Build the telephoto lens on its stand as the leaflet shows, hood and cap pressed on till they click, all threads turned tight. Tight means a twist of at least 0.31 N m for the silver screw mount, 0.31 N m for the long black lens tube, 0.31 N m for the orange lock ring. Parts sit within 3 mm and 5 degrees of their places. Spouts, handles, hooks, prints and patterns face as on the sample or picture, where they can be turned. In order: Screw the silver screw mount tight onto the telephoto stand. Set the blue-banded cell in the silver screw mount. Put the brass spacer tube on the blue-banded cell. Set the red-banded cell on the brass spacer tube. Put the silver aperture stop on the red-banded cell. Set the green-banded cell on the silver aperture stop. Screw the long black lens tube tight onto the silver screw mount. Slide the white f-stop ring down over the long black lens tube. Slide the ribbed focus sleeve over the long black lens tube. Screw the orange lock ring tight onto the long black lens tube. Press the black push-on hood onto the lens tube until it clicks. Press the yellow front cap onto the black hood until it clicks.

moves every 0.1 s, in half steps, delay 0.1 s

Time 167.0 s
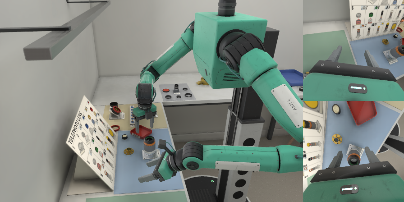C526 R488659508495600506581501559074e498615598 L492655421424558529534499594075e624609388

R459488600508478506500e473436589
R457490599508476506500
R457490601508476506500
R457488601507478507500
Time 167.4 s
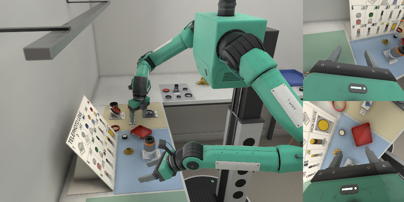C526 R478657528489599511570500572074e495604617 L492655421424558529534499594075e624609388

R457490601507478507500
R457490599507478507503
R456490600507478507500
R457488599505476509500
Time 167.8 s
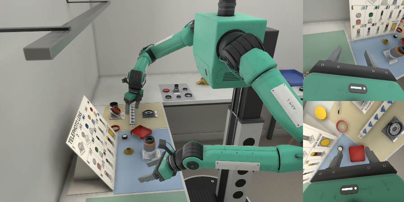C526 R470655547482598513559500581074e498597631 L492655421424558529534499594075e624609388

R457488599505476509500e533452578
R457490599505478509500e536452572
R456488597504478510500e542454570
R456488597504478510500e547460566
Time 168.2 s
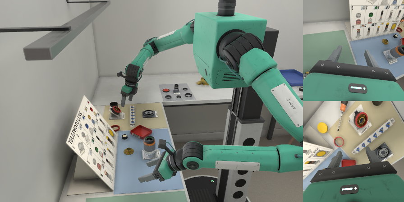C526 R461653568474596513544499590077e505588647 L492655421424558529534499594075e624609388

R456490597504476510500e548460562
R456490597504476510500
R456494597501478510500
R457504596501478510500
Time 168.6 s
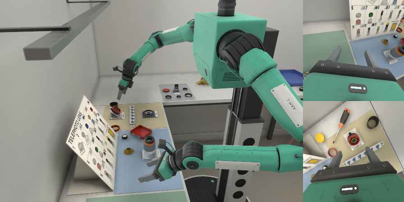C526 R451651588466593511528499596077e516579661 L492655421424558529534499594075e624609388

R461522590502478511500
R462540586502476511500
R467558576501476510500
R470568565501478510500e515502508
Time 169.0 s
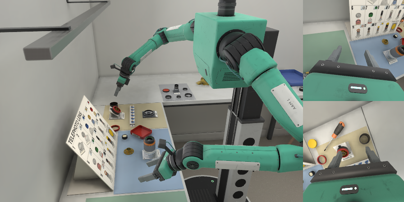C526 R442655608458590505511499599077e526575668 L492655421424558529534499594075e624609388

R476574554501480510500
R481570542500482508500
R489556529498486507500
R493536520500490506500
